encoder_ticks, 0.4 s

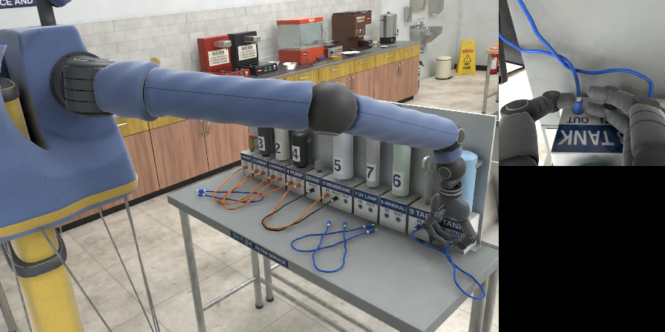R joints 82 52 -107 52 -60 10 2, 892 -716 42, 14 2 -99, -5 100 1, 16, tips 0 -21 159, 15 17 160, -15 18 160. Torso joints 864. Camera -227 -1322 788, 52 77 -36, 81 -59 -8
2977,2639,831,2641,1371,2163,2068,16,0,-21,159,15,17,160,-15,18,160,864

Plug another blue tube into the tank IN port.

3004,2680,854,2756,1324,2111,2143,22,0,-23,159,15,22,160,-15,22,160,864
